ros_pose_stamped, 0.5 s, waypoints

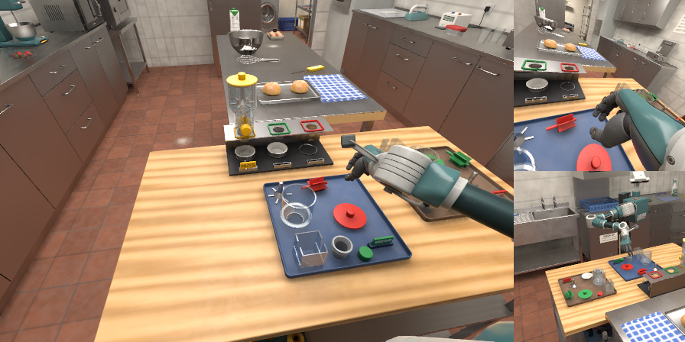R 419 -512 148, 42 1 -91, 47 -86 21, 17, tips 15 30 124, 24 63 125, 6 62 125, -10 40 65, -22 39 59. Base. Head -30 41. Camera 124 -49 578, 65 -38 -66, -50 -86 0
pose: {position: {x: 0.4188, y: -0.5125, z: 0.1483}, orientation: {x: 0.940, y: 0.263, z: 0.211, w: 0.051}}
gripper: {position: 0.0175}
thumb: {thumb_x: 0.0154, thumb_y: 0.0296, thumb_z: 0.1240}
index: {index_x: 0.0236, index_y: 0.0625, index_z: 0.1252}
middle: {middle_x: 0.0060, middle_y: 0.0617, middle_z: 0.1247}
ring: {ring_x: -0.0103, ring_y: 0.0405, ring_z: 0.0652}
little: {little_x: -0.0215, little_y: 0.0389, little_z: 0.0590}
base: {forward: 0.0000, left: 0.0000, turn_left: 0.000}
head: {pan: -0.527, tilt: 0.712}

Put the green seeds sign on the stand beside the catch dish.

pose: {position: {x: 0.3192, y: -0.5155, z: 0.1309}, orientation: {x: 0.895, y: 0.427, z: 0.119, w: 0.042}}
gripper: {position: 0.0174}
thumb: {thumb_x: 0.0154, thumb_y: 0.0304, thumb_z: 0.1249}
index: {index_x: 0.0236, index_y: 0.0635, index_z: 0.1251}
middle: {middle_x: 0.0060, middle_y: 0.0624, middle_z: 0.1250}
ring: {ring_x: -0.0104, ring_y: 0.0405, ring_z: 0.0654}
little: {little_x: -0.0212, little_y: 0.0389, little_z: 0.0589}
